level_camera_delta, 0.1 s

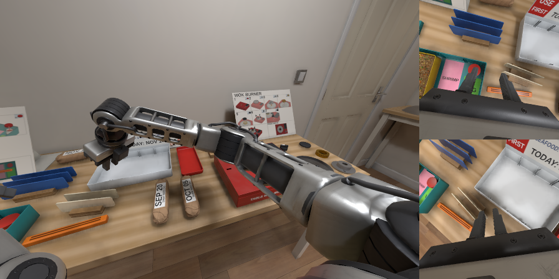R -316 286 350, -47 86 22, 41 -1 91, 18. L -521 282 224, -16 84 52, 96 0 30, 49. Base. Camera 1291, 0 49 87, 100 0 0

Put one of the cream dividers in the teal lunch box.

R476501484499482500500 L500500500 B500500500
